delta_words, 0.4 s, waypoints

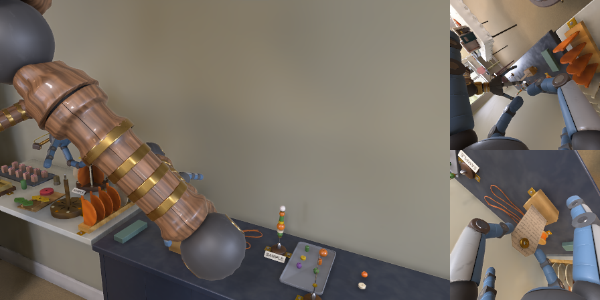R -111 587 1033, 27 82 51, -90 2 44, 70, tips 0 -45 178, 117 0 177, 0 45 178, -124 0 174. L -450 481 1150, 63 62 -46, -62 77 19, 18, tips 0 19 163, 146 0 157, 0 -19 163, -146 0 158. Base. Camera 746, 1 35 94, 100 -3 0

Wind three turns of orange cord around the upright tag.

R left 5 up 27 near 8 open 11t500495500i522500486m500506501r483500487 L right 0 close 1t500500500i500500500m500500500r499500500 B500500500
